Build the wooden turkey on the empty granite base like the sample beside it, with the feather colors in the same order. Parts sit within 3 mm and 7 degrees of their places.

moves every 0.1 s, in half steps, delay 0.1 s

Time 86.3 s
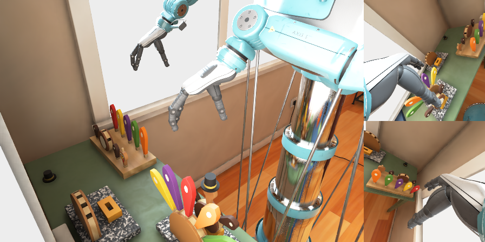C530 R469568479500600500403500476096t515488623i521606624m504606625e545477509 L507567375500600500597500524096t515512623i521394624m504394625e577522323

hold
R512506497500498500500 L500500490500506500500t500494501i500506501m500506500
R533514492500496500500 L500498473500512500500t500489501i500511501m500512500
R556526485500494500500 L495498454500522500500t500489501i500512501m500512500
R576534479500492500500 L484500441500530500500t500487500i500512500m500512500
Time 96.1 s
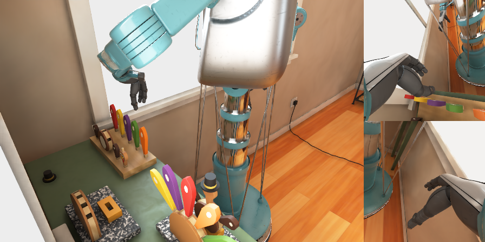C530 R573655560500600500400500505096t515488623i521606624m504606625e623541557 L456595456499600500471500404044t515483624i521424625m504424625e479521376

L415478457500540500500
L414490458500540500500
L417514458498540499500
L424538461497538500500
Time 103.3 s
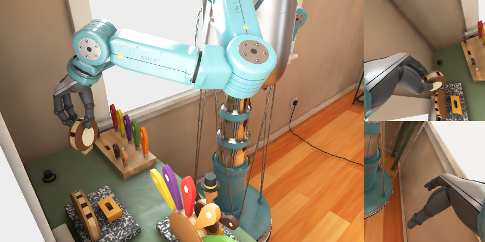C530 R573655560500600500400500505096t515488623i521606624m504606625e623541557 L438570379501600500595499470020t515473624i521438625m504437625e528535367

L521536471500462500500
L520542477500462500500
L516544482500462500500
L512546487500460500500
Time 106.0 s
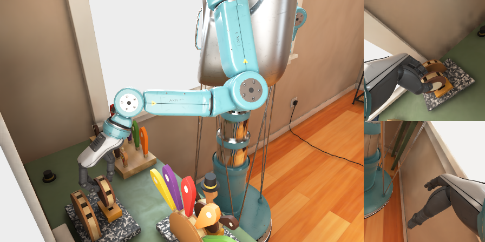C530 R573655560500600500400500505096t515488623i521606624m504606625e623541557 L446607369501600502577498564020t514473624i521438626m504437625e536560396

L501504498502498501500
L500508500
L500510500
L500508500
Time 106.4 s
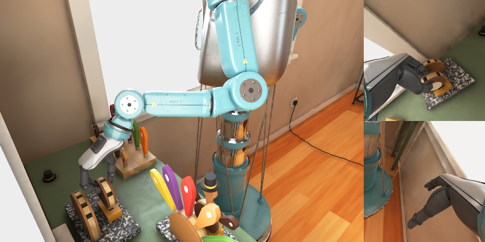C530 R573655560500600500400500505096t515488623i521606624m504606625e623541557 L446609369501600503576497565020t514473624i521438626m504437625e536561396

L500514500
L500522500
L500520500
L500514500t502488497
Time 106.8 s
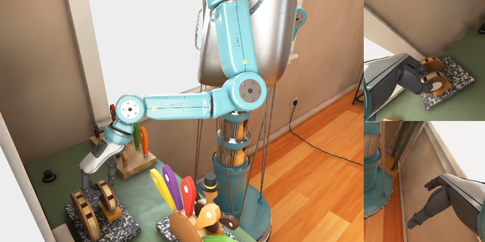C530 R573655560500600500400500505096t515488623i521606624m504606625e623541557 L446612369501600503576497565020t514473624i521438626m504437625e536561397

hold
hold
hold
Lt501491498i499506498m500503499
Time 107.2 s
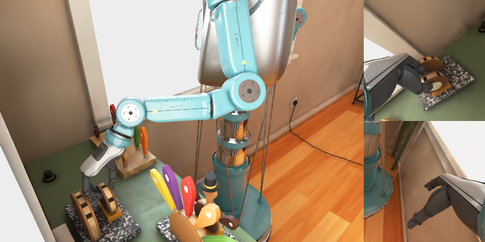C530 R573655560500600500400500505096t515488623i521606624m504606625e623541557 L446613369501600503576497565020t515473624i521438626m504437625e536561397

L500500500t500497500i500502500m500501500
Lt500501500i500499500m500499500
L500500500t500501500i500499500m500498500
Lt500502500i500498500m500498500
L500498500t500502500i500497500m500497500
L500482500500504500500t500504500i500494500m500495500
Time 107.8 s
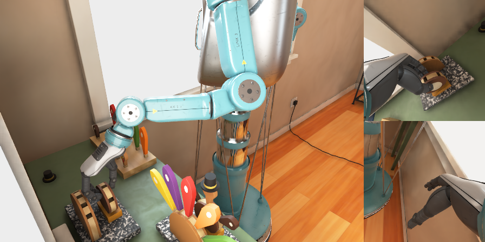C530 R573655560500600500400500505096t515488623i521606624m504606625e623541557 L446613369501600503576497565024t514475624i521436626m504435625e536561397

L499468502500510500500i500494500
L498472506500520500500t501501500
L500484510500530500500t501499500
L501492516500536500500
